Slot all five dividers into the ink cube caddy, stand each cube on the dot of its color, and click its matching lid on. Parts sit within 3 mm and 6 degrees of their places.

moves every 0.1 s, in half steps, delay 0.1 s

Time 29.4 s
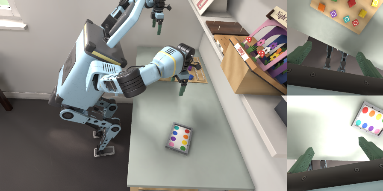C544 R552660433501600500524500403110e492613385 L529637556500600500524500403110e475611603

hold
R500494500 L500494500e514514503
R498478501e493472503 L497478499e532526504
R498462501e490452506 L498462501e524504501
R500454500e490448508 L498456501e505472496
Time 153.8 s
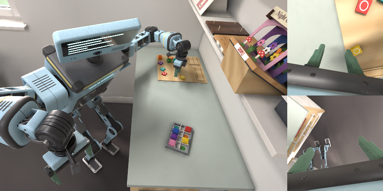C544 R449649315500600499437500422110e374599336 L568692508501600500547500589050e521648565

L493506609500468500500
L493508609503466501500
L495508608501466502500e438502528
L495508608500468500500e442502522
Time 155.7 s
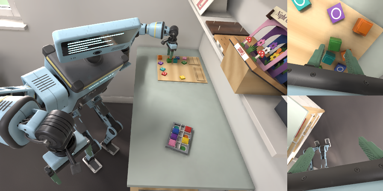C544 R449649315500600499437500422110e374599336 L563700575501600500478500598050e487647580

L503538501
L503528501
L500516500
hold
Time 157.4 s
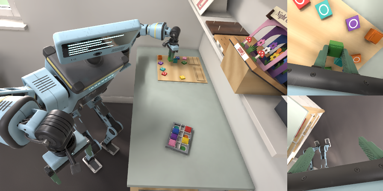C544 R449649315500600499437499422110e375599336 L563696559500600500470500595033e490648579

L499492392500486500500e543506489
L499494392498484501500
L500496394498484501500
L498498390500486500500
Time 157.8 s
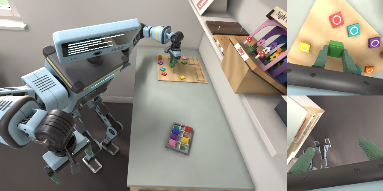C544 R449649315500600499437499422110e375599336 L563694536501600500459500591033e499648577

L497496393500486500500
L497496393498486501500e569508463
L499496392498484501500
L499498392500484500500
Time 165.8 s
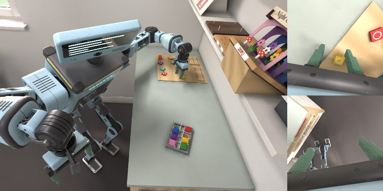C544 R449649315500600499437500422110e375600336 L572698511500600500466500594050e519648566

L509504607500518500500e449498529
L508504609500518500500e455494523
L508504609500520500500e460496519
L508504609502520499500e466502516
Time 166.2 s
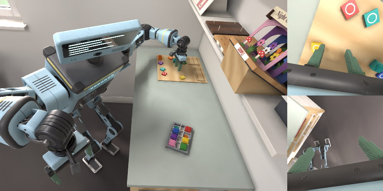C544 R449649315500600499437500422110e375600336 L574699535500600500479500598050e508647573

L509506607502518499500
L509508607500518500500
L507510601500518500500
L507510592501516497500
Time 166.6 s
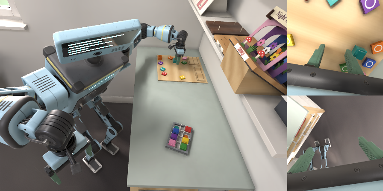C544 R449649316500600499437499422110e375599336 L576700559499600500493500600050e502647576

L507512571501514497500
L505512548500508500500e502506499
L502508521500504500500e500510500
L500502506
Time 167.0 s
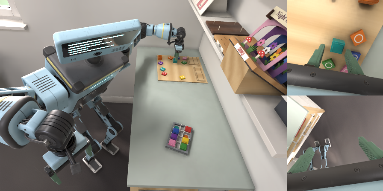C544 R449649316500600499437500422110e375600336 L577703575500600500503500600050e500647576

hold
hold
L500512500
L500522500
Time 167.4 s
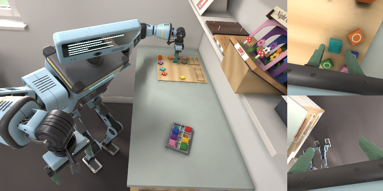C544 R449649315500600499437500422110e375599336 L577703576500600500504500600050e500648576

L500524500
L500518500
L500510500
hold
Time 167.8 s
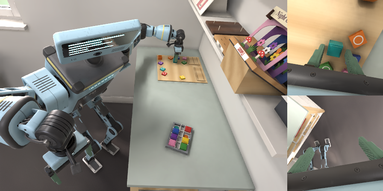C544 R449649315500600499437500422110e375599336 L577708576500600500504500600050e500648576

hold
L500500500500500500460
L500500500500500500460
L500500500500500500460
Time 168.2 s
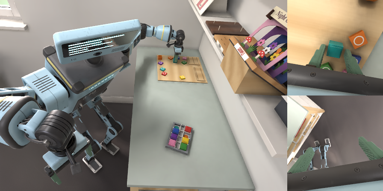C544 R449649315500600499437500422110e375599336 L577708576500600500504500600039e500648576

L500500500500500500466
L500498500
L500486500
L500472494500504500500
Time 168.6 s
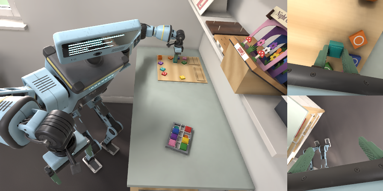C544 R449649315500600499437500422110e375599336 L577708576500600500504500600033e500648576

L496468458500514500500
L491470419500526500500e498500501
L489476399502532499500e502502499
L488484392500534500500e511500495
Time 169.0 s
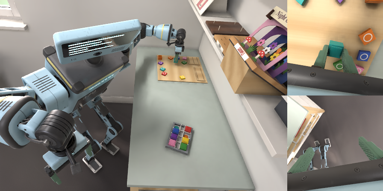C544 R449649315500600499437499422110e375599336 L576701564501600500518500598033e500647576

L488490391499534503500e520500492
L487490389499534503500e530502488
L487492389500536500500e533504486
L487494389500536500500e542504481
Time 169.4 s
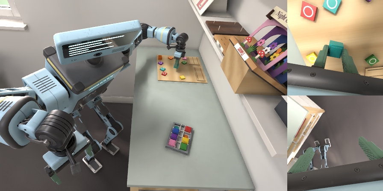C544 R449649316500600499437500422110e375600336 L573698540500600500543500590033e504647575

L488494391500534500500e548506476
L488494391498534501500
L489494390498534501500
L487496389500536500500
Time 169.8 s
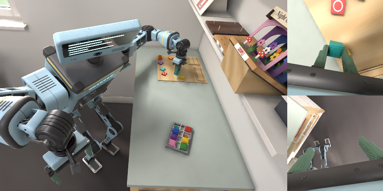C544 R449649315500600499437499422110e375599336 L570697515500600500565500576033e514648570

L487496389500536500500
L488496391498534501500
L487498389498534501500
L487498389500536500500
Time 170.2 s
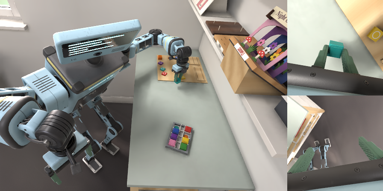C544 R449649315500600499437499422110e375599336 L568696491500600500583500555033e529650559

L488498391500534500500
L487498389499534498500e559502413
L487498389499536498500e553500409
L488498391498536501500e546502407
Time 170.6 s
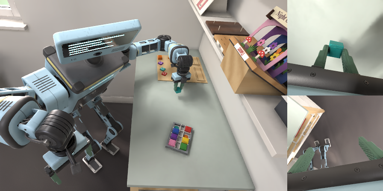C544 R449649316500600499437499422110e375599336 L565696466501600500595499531033e543651542

L488502391498534501500e540504403
L487500389499534498500e534502399
L487500389499536498500e527502396
L487500389500536500500e519500393
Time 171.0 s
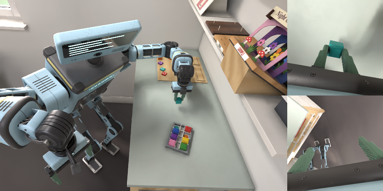C544 R449649315500600499437499422110e375600336 L562696442501600500600499504033e552652520

L486504391500534500500
L486506393498534501500
L487506395497532499500
L487508406499528498500
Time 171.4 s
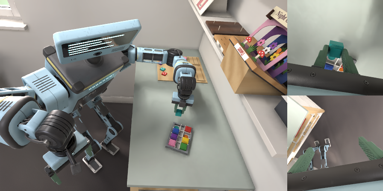C544 R449649315500600499437499422110e375599336 L560697418500600500598500478033e555652496

L491512430499522498500
L494512455498516501500
L498508479
hold
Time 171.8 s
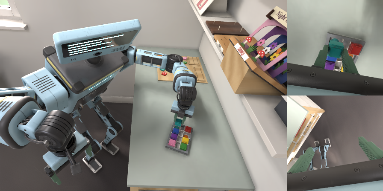C544 R449649315500600499437499422110e375599336 L558699404500600500593500464033e553653480

L501500502499500498500
hold
hold
L498510501
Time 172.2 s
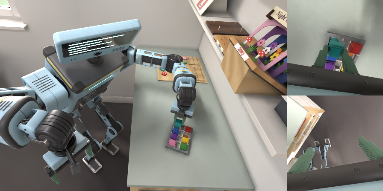C544 R449649315500600499437500422110e375599336 L558699404501600499593499463033e553653480

L497522503
L499528503
L500528500
L500530500
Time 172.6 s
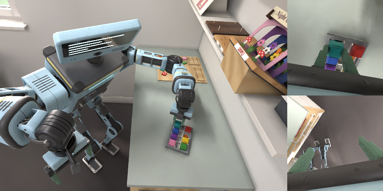C544 R449649315500600499437500422110e375599336 L558704404501600499593499463033e553655481

L500530500
L500518500
hold
hold
L500504500499500498517
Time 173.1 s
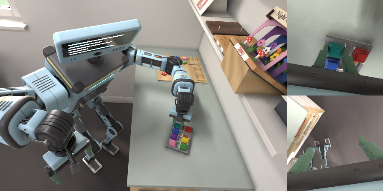C544 R449649316500600499437500422110e375599336 L558708404501600499593499463033e553658481

hold
hold
hold
L500488500
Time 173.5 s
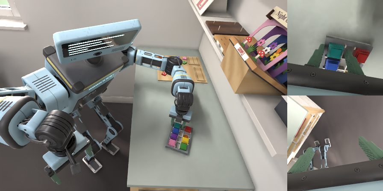C544 R449649315500600499437500422110e375599336 L558709404502600499593498463050e553658481

L500472500
L498464522
L495466562500496500500
L495476597501492502500
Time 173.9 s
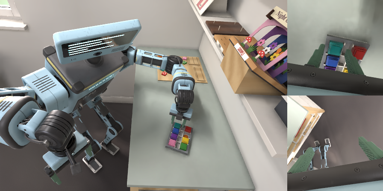C544 R449649315500600499437500422110e375599336 L558704406502600499593498463050e554656483

L495484608501492502500e507490605
L495490608501494502500e499490608
L494492611500492500500
L494494611500492500500
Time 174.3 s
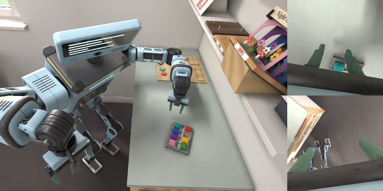C544 R449649316500600499437500422110e375599336 L556700428501600499595498468050e555654505

L494496611501492502500
L494496611501492502500
L495498608503494501500
L495498610503494501500
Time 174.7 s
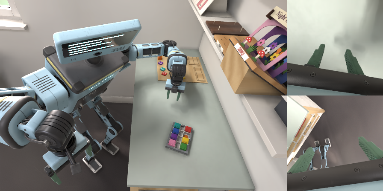C544 R449649315500600499437500422110e375599336 L554699452501600498597498475050e549653529

L495498610501492502500
L498498611501492502500
L502500611501492502500
L505500608500492500500
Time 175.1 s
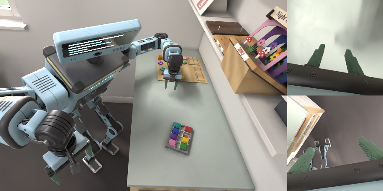C544 R449649315500600499437500422110e375599336 L553698477501600499598499480050e536651551

L506500610502492499500
L502500610503494501500e414492565
L495500608501494502500e408496559
L488500609500492500500e404492550
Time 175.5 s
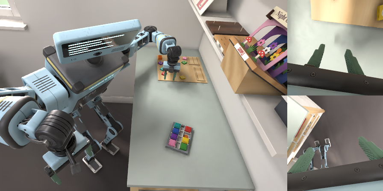C544 R449649315500600499437500422110e375600336 L554698501501600499599499485050e517648568

L482500609502492499500e400492545
L481500607500492500500e402494536
L483502606501492502500e411494526
L486504607503492501500e419498518
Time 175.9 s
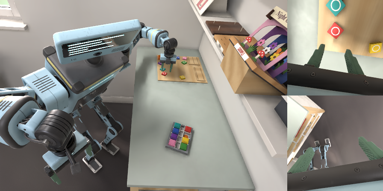C544 R449649315500600499437500422110e375599336 L550698524501600499600499491050e495646578

L489504610502492499500e425498511
L491504610500492500500e432498508
L493504609501492502500e446498505
L495504608501492502500e456500503
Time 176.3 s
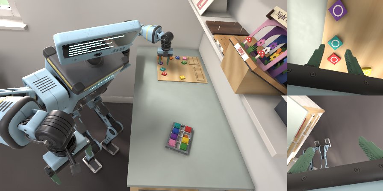C544 R449649315500600499437500422110e375600336 L547699548500600499600500497050e478646581

L494506606502494499500e466502501
L493508604502494499500e472504501
L493510598500492500500e485502500
L496512580500494500500e489506500
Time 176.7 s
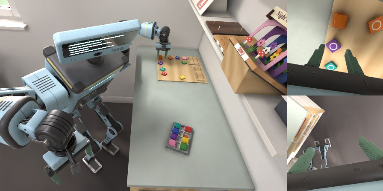C544 R449649315500600499437500422110e375600336 L546700572500600500600500502050e470646581

L497512555502496499500
L498510531
L499504513
hold
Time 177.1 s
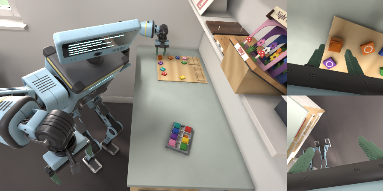C544 R449649316500600499437500422110e375600336 L545703585500600500600500505050e468647581

hold
L502512499
L502524499
L501526497
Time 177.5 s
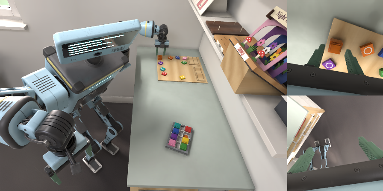C544 R449649315500600499437500422110e375600336 L545704585500600500600500505050e468647581

L501520497
L500510500
hold
L500500500
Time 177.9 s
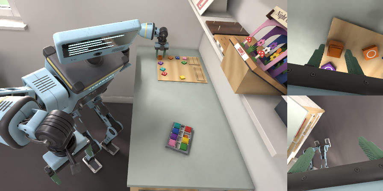C544 R449649315500600499437500422110e375600336 L545708585500600500600500505050e469648581

L500500500500500500460
L500500500500502500460
L500500500500500500460
L500500500500500500464
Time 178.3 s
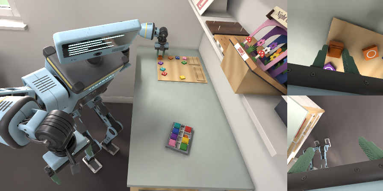C544 R449649315500600499437500422110e375600336 L545708585500600500600500505034e469648581

hold
L500496500
L500490496
L502468478e500496500
L505448455500502500500e506488500
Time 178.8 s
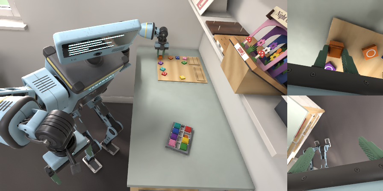C544 R449649316500600499437499422110e375600336 L545707585500600500600500505033e469648581

L507446428500506500500e513486499
L510454407500506500500e523490499
L512464398498506501500e534494499
L512470393498506501500
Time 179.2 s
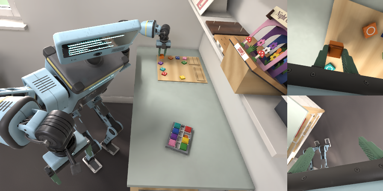C544 R449649315500600499437499422110e375600336 L547696570501600501600499502033e471645581

L512476393500506500500
L512480393500508500500
L514482391498508501500e568504492
L514484391498506501500
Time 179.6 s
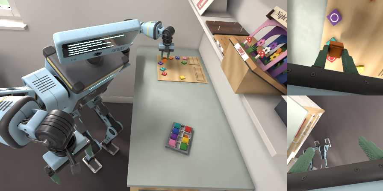C544 R449649315500600499437499422110e375600336 L550691547501600501600499497033e481643581

L514486391500506500500
L512488391500508500500
L513490389498508501500
L512492391498506501500
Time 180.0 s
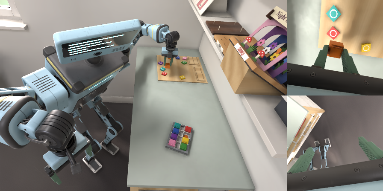C544 R449649316500600499437499422110e375599336 L553687523500600501600500491033e500644576

L512492391500506500500
L514492391499508498500
L513494389497508499500
L513494389498506501500
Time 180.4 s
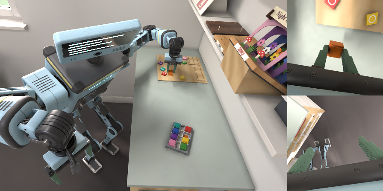C544 R449649315500600499437499422110e375599336 L556686499500600500599500486033e521646565

L513496389500506500500
L512498391500508500500e577516403
L511500390499508498500e566512404
L513500389499506498500e558508398
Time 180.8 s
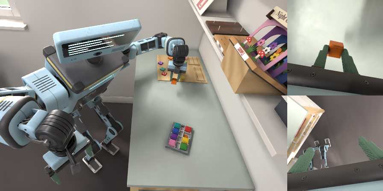C544 R449649315500600499437499422110e375599336 L558685475500600500598500481033e540651546

L514500391500506500500
L511502390498508501500
L511506390499508498500e530490404
L512506391499506498500e523482402
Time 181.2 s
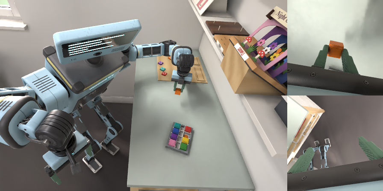C544 R449649315500600499437499422110e375599336 L561685450500600500597500476033e551653523

L512506391499506498500e516488396
L512510391497508499500e508482399
L514512391497508499500e500482405
L512514391497506499500
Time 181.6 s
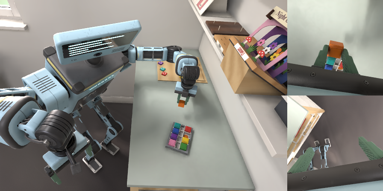C544 R449649315500600499437499422110e375600336 L564687426500600500596500471033e555649500

L512520391500506500500
L513526395500508500500
L511534407497506499500
L509542421497504499500
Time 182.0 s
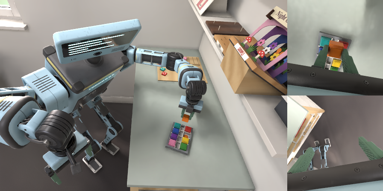C544 R449649315500600499437499422110e375599336 L567691402500600500594500466033e552648476

L508542445497504499500
L505534470
L504520490
hold
